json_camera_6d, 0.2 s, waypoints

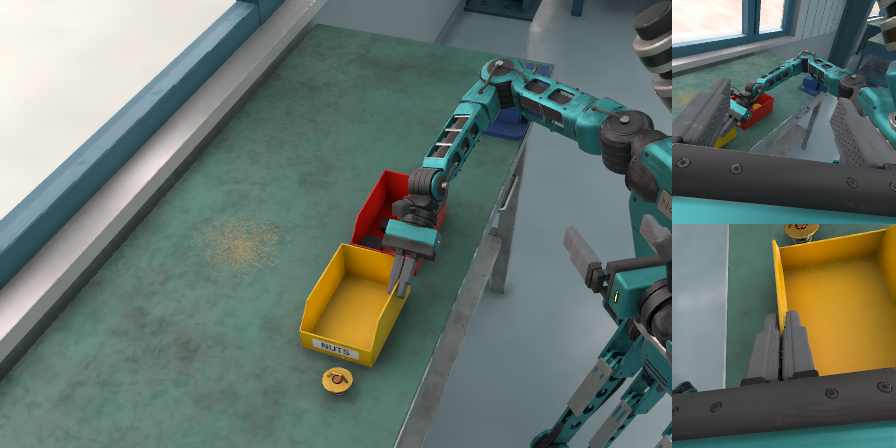R 112 122 1499, -30 94 -19, -92 -23 31, 7. L 344 13 1025, -21 -59 78, 98 -14 16, 94. Camera 1161, -3 -75 -66
{"right": {"position": [0.112, 0.122, 1.499], "rotation": [-0.249, -0.265, -0.932, -0.922, -0.231, 0.312], "gripper": 0.007}, "left": {"position": [0.344, 0.013, 1.025], "rotation": [-0.015, -0.796, -0.605, 0.978, -0.139, 0.158], "gripper": 0.094}}

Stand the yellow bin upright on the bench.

{"right": {"position": [0.111, 0.125, 1.502], "rotation": [-0.245, -0.265, -0.933, -0.922, -0.235, 0.309], "gripper": 0.032}, "left": {"position": [0.344, 0.013, 1.024], "rotation": [-0.015, -0.796, -0.605, 0.978, -0.139, 0.158], "gripper": 0.094}}
